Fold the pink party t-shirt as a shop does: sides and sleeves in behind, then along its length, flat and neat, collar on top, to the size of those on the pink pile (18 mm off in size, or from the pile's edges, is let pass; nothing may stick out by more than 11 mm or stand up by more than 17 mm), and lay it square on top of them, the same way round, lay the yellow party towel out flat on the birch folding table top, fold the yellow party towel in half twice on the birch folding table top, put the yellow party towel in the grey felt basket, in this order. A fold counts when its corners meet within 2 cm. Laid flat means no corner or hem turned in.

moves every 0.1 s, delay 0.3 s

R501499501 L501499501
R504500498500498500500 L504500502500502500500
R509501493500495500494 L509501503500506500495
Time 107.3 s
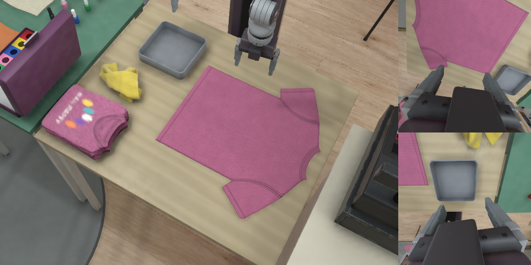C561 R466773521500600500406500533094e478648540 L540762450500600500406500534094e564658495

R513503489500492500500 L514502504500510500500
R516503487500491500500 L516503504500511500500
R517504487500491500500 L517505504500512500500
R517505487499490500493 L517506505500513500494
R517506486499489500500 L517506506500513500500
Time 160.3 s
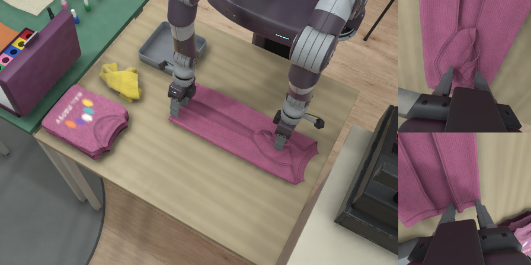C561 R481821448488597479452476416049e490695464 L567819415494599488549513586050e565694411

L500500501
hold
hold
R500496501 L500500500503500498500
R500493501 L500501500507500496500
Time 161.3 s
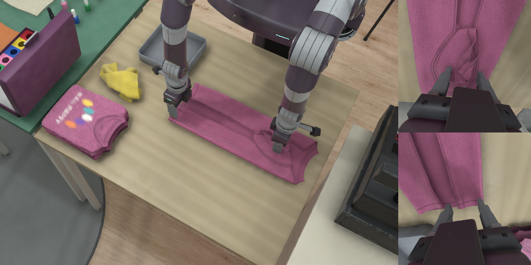C561 R482819448500600499451500413060e488692461 L567820416505600508549490587060e564693409

R500487501 L502499505501499499500
R501487502500501500500 L503500506
R501486502500502500500 L504500507500500500500
R502487503500504500500 L505499509
R502487503500506500500 L506499510
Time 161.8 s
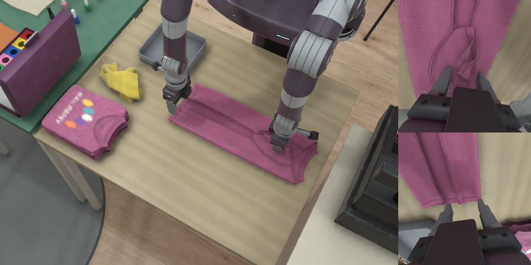C561 R481813448500600500451500413060e489687463 L568820417510598518548479585060e563694408

R503488505500506500500 L507499512
R503488505500506500500 L508499514
R503489506500505500500e502494501 L508500515e504501507
R503489506501505500500e500495499 L509500516e507501513
R503490506501504500500e500495498 L510499517e509500516
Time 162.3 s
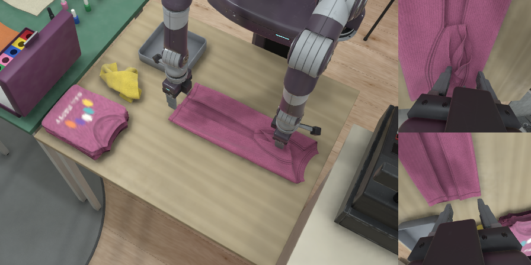C561 R482806449500600500444500417060e490680465 L570820421510598518548479585060e563694408

R503492505500504500500e500495498 L510499517e509500516
R502495503 L507499512e506500510
Re505502511 Le501501503
hold
hold
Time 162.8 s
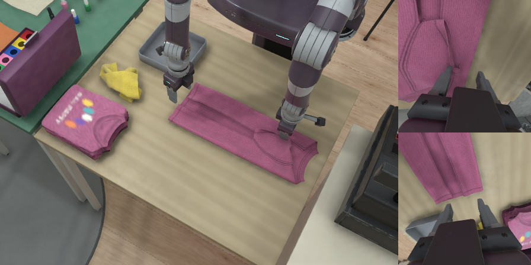C561 R483801451500600500437500422060e491675466 L575820429510598518548480585060e567695415

hold
Re500500499 L502499503e504500507
L504499505
L505498507
L504497507
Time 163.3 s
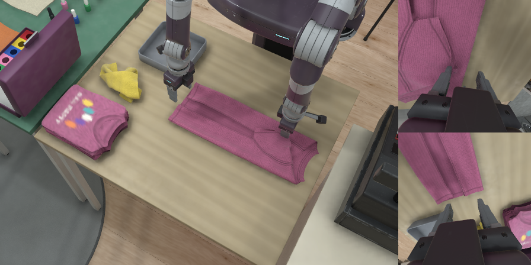C561 R484801452500600500437500423060e492676469 L575820430510598518548479585060e567695416

L504497507
L504497508
L505496508
L504495506
L501493502498498500500
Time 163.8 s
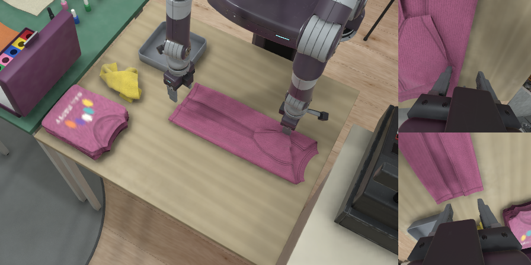C561 R484801452500600500437500423060e492676469 L577819433510598518548479585060e569694419

L499490500496496501500
L499487500495494502500
L499484501495494502500
L497481499495494502500
L497479500495494502500
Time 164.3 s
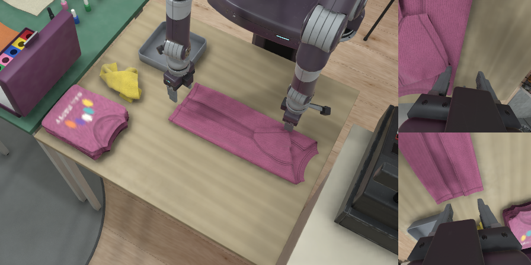C561 R484801452500600500437500423060e492676469 L578816435509598515546482587060e572690425

L496476499495494502500e507476518
L496476499496495502500e509477521
L497484500497497501500e506485513
Le501495502
hold
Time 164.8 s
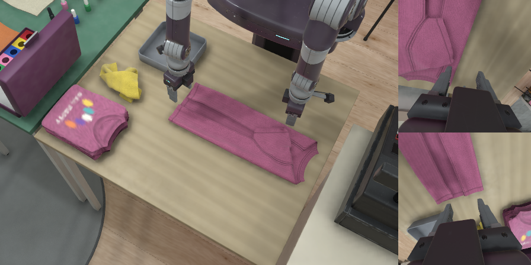C561 R484801452500600500437500423060e492676468 L576806435504600507536492593060e576679433

L501500500
hold
hold
B499500500
B490500500
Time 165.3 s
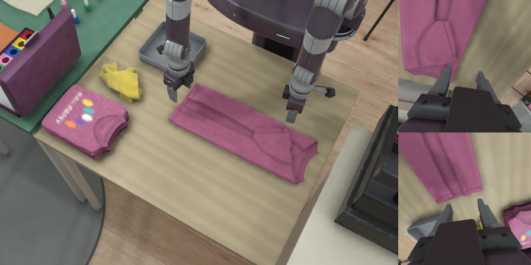C561 R484801452500600500437500423060e492675468 L575802434503600504534495594060e577676437

B476500500
B463500500
B460500500
B467500500
B483500500
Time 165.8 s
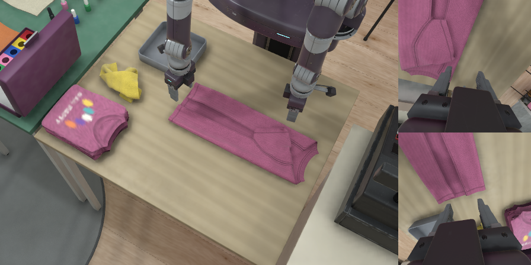C561 R485802454500600501437501423060e494675472 L577803437503600505534494594060e580676441

hold
hold
hold
hold
hold
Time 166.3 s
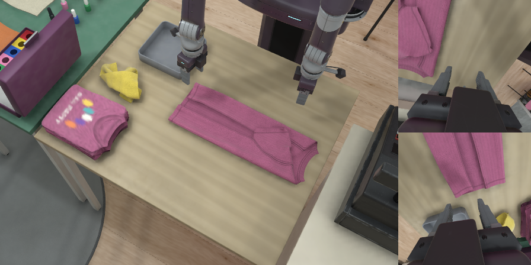C561 R493801468499600500437499423060e501676483 L585802451502600504534496594060e586676452

hold
hold
hold
hold
hold
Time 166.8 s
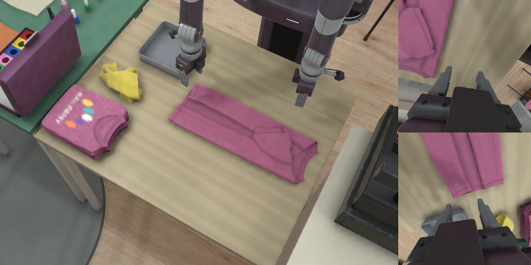C561 R493801467500600500437500423060e501675483 L584802450503600504534495594060e586676452

R500499503500503500500e500500501 L492498495500503500500e491499493
R500499504500506500500e500500502 L483498489500507500500
R498500504500507500500e498500501 L477498484499509501500e489501499
R498500505500508500495 L476498483499510501495e492502502
R499499505500508500500 L475498483500511501500
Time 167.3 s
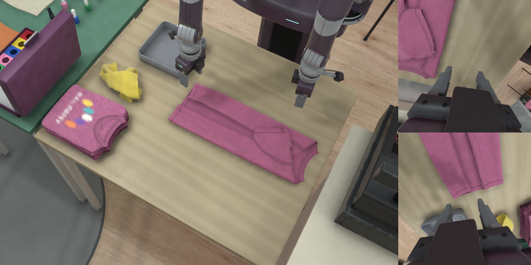C561 R492801467500600500436500424060e501675483 L583802448503600504535495594060e585675451

R500499505500509500500 L474498483500511501500
R500500505500509500500 L472498482499511501500
R500501505500510500496 L471498482499512501496
R499501505500510500500 L470498483499513501500
R500501505500511500500 L468498483500513501500
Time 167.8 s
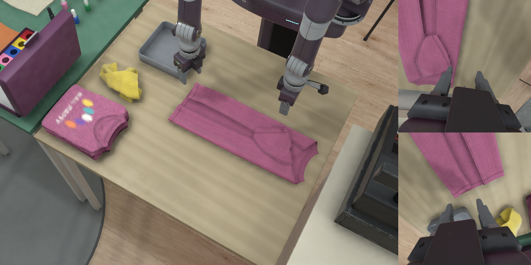C561 R491801469500600500425500434055e500675484 L570801439503600504552496586055e579676450

R500501505500511500500 L467498484500513502500
R500501505500511501495 L468499485499514502495
R500501505500511501500 L468499487499514501500
R501502504499512500500 L467499489499515501500
R501502503499512500500 L467499491499515502500
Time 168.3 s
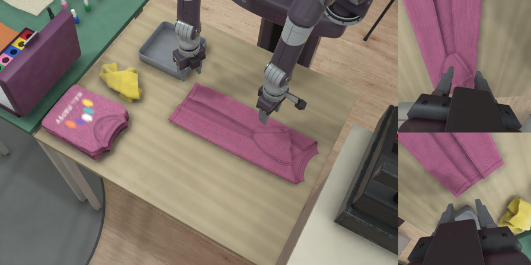C561 R491802471500600500414500449051e499676485 L553801430502600502570497571051e571679448

R501502503500512500494 L467499494499516502495
R501502503500513500500 L468499498499516502500
R501502503500513500500 L469499501500516501500
R501503502500513500500 L470499505500517501500
R502503501500514500500 L469500507500518501500
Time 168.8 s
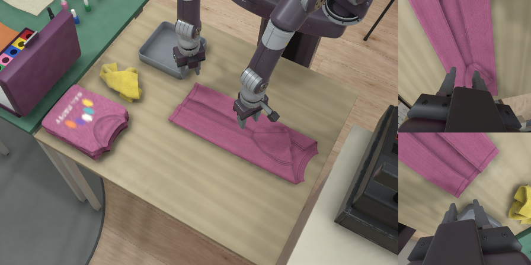C561 R491803473500600500405500469040e498677485 L536801424501600501587499550041e563684447

R502504500500515500500 L469502509500518501500
R503505500500514500495 L468503509500519501494
R504506500500514500500 L467504510500519501500
R505507500500514500500 L467505510500519501500
R505507500500514500500 L469506510500518501500
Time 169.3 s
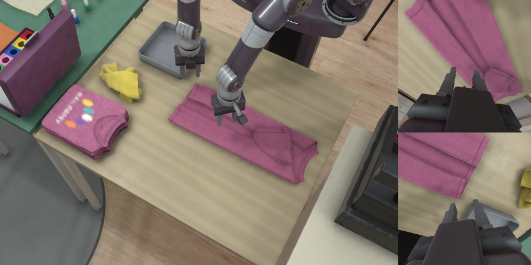C561 R491805473500600500400500494040e498678484 L519801426501600500598499520041e555689450

R505507500500514501500 L470506510500518501500
R505507499500514501500 L472507510500518501500
R504507499500514500500 L473507510500518501500
R504506499500513500500 L476507508500517501500
R504506499500512500500 L479507508500516501500
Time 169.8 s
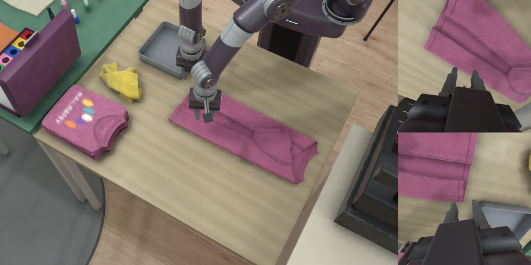C561 R493809473500600500402500519035e498682481 L502804431501600500599499486035e546698454

R504505500500509500500 L482507507500514501500
R503505499500506500500 L484507507500511501500
R503505499500504500500 L487508507500509501500
R503505499500503500500 L488508507500508501500
R503504499500503500500 L490508508500507501500
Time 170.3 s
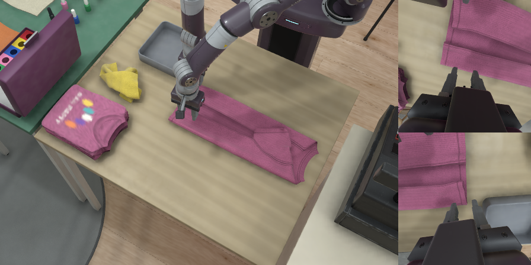C561 R495813473500600500409500541035e499685479 L489808436501600500590499457035e539708457

R502503499 L491508507500507501500
R502503499500502501500 L493508507500507500500e493511503
R502504499500502501493 L494508507500506500493e493508502
R502504499499502500500 L495508506500506501500
R502503500500502500500 L496507505500505501500
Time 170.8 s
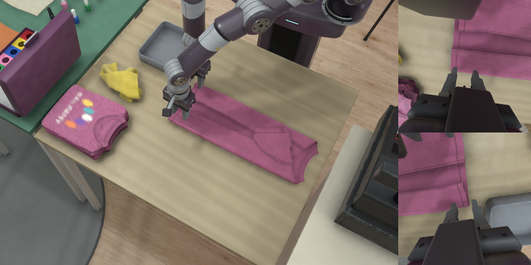C561 R496816472500600501411500546035e499688478 L483813439500600500583500444035e536716459

R502500500e508504516 L497502504
Re508504517
Re509504522
Re509504522
Re509504522
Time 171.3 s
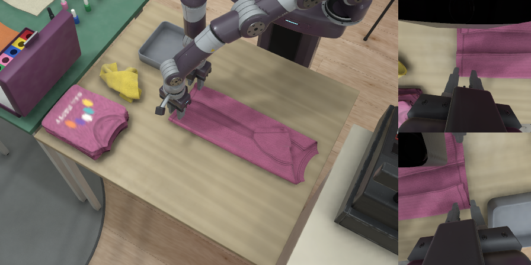C561 R496818472499600501413499549028e499690476 L480817442500600500577500437028e534721460

Re509504521
Re509504521
Re509504521
Re509504521
Re509504521
Re509504521
Re509504521
Re509504521 L502498500
Re509504521
Re509504521
Re509504521
Re509504521
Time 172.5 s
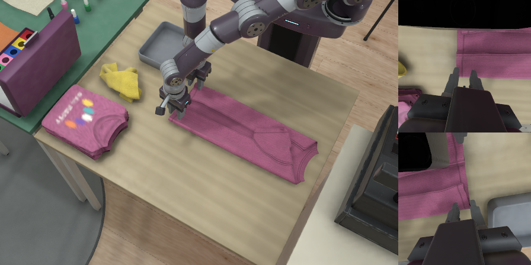C561 R496818472499600501413499549028e499690476 L480817442500600500578500437028e534720460

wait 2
R503503500 L502503500
R504506499 L503506499500501500500
R505508499499500499500e501505498 L503508499e499506498
R506508499499501499504 L503509499500500500504
R506509499 L504509500
R505507498 L503507499
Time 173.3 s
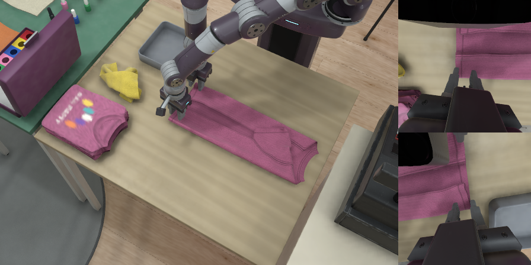C561 R497820471499600501413499549028e500692476 L480818442500600500577500436028e534722460

Re510508519
R502501500
Re509503522
Re509503522
Re509502522
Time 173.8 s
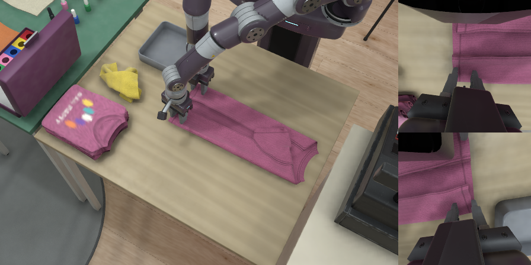C561 R499824471501600500413501550032e501695474 L481822441500600500577500436032e534725460

Re509502522
Re509502522
Re509502522
Re509502522
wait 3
R501500501 L501501501
R501501501 L501502501
R501502500 L502502501
R501502500 L502502500
R501502500
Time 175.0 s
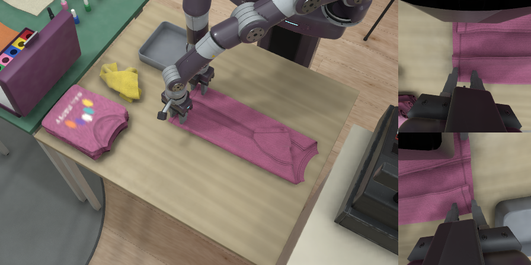C561 R499824471501600500413501550032e501696474 L481823441500600500577500436032e534725460

R501502501 L501501500
R501503501 L502502500
hold
L502502500
hold
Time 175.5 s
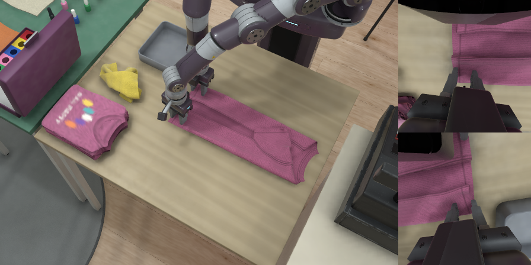C561 R499825471501600500413501550032e501697474 L481824441500600500577500436032e534726460

hold
R501502500 L502503501
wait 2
R501502501500500500495 L502502500499500500495
R502502500
R503502500500500500494 L503503499500500500495
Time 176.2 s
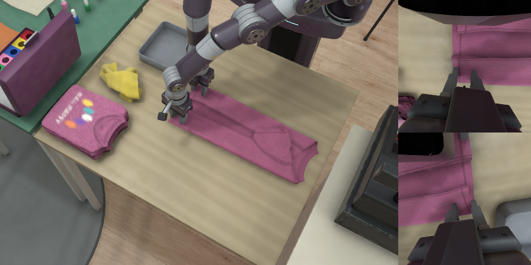C561 R499825471500600500413500550032e501697474 L481824441500600500577500436032e534727460

R503502499 L504502499
R503502499499500500495 L505502498500500499494
R504502499 L505503498
R504502499500500500494 L505503499500500500495
R504501499 L505503499
